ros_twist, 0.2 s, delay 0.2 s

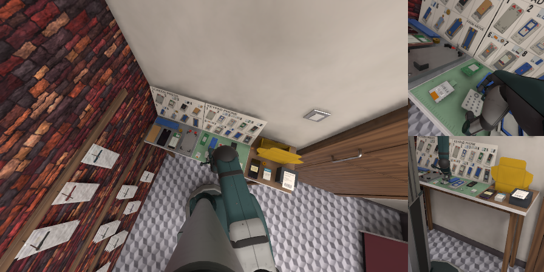R -6 479 12, -27 9 -96, 28 96 1, 34, tips 16 13 110, 16 80 111, 7 43 74. Base. Head 85 69. Camera -55 229 1077, 3 36 -93, 100 -8 0

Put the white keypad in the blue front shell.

twist: {linear: {x: -0.002, y: -0.003, z: -0.002}, angular: {x: 0.00, y: 0.02, z: 0.01}}
gripper: {position: 0.034}
thumb: {thumb_x: 0.000, thumb_y: 0.000, thumb_z: 0.000}
index: {index_x: 0.000, index_y: 0.000, index_z: 0.000}
middle: {middle_x: 0.000, middle_y: 0.000, middle_z: 0.000}
cmd_vel: {linear: {x: 0.000, y: 0.000}, angular: {z: 0.00}}
head: {pan: 0.00, tilt: 0.00}
